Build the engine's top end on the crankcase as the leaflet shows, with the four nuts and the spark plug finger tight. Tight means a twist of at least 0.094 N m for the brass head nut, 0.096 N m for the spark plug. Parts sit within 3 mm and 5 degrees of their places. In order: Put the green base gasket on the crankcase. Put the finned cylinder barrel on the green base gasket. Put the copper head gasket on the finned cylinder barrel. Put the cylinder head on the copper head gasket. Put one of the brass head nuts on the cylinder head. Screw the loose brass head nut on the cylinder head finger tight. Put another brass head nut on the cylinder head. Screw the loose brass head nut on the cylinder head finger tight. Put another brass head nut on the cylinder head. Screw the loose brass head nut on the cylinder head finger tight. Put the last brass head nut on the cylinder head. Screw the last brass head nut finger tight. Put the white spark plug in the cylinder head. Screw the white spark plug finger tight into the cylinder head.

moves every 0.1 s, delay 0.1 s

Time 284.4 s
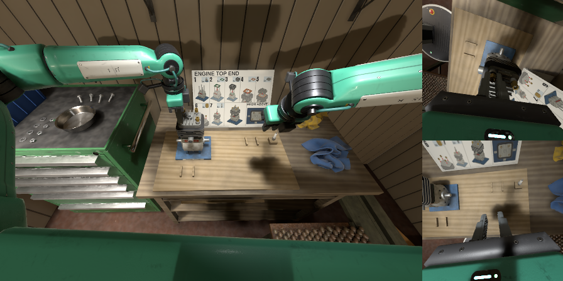C550 R551597343496591541599498513023e634514289 L473605359500600499497501600012e388538322 E502550

L501501499500558500500e502504502
L501501499500558500500
L500501499500558500500
L500501499500559500500
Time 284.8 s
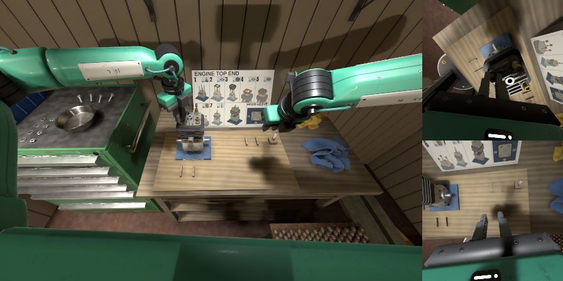C550 R551597344496591541599498513023e634514289 L473605359500600499571501570012e388540322 E502550

L500501499500559500500
L500501499500558500500e500505501
L500501499500558500500
L500501499500558500500
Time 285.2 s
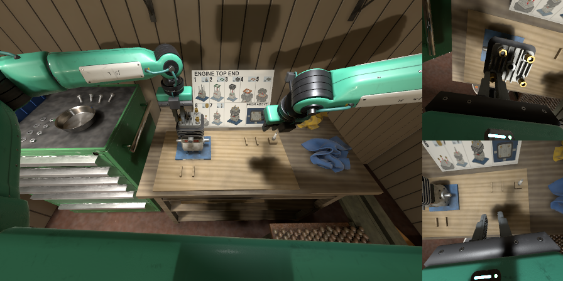C550 R551598344496591541599498513023e634514289 L473605359500600499600500493012e387542322 E502550

L500501499500559500500
L500501499500559500500e503504502
L500501499500558500500
L500501499500558500500
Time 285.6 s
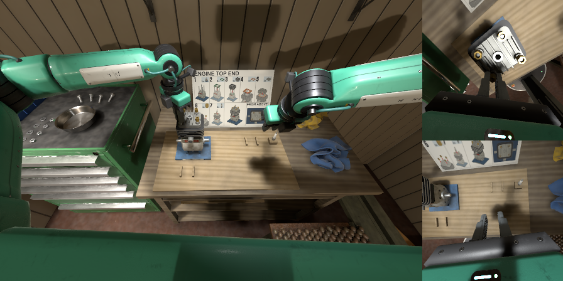C550 R551597343496591541599498513023e634514289 L473605359500600499561499421012e387544322 E502550

L500501500500558500500
L500501500500558500500
L501501500500559501500e502504502
L501501500500559501500
